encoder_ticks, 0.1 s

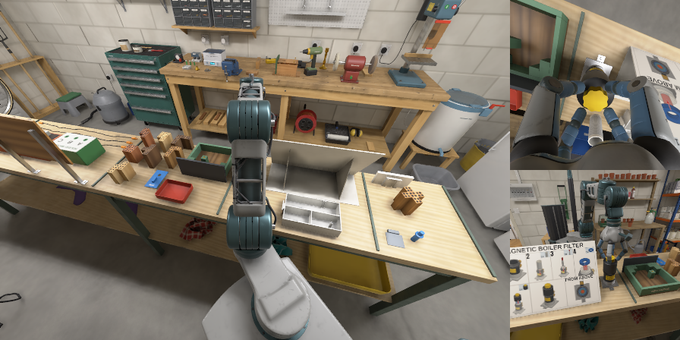R joints 5 30 20 85 -1 75 131, 564 -245 180, 0 0 -100, -96 -27 0, 54, tips 0 -37 158, 36 0 157, 0 37 158, -36 0 157. Torso joints 588. Base. Camera 7 118 713, 59 -40 -71, -56 -83 0
2102,2387,2279,3017,2038,2897,3536,54,0,-37,158,36,0,157,0,37,158,-36,0,157,588,0,0,2048

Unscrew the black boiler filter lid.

2101,2388,2279,3017,2039,2897,3546,54,0,-37,158,37,0,157,0,37,158,-36,0,157,588,0,0,2048
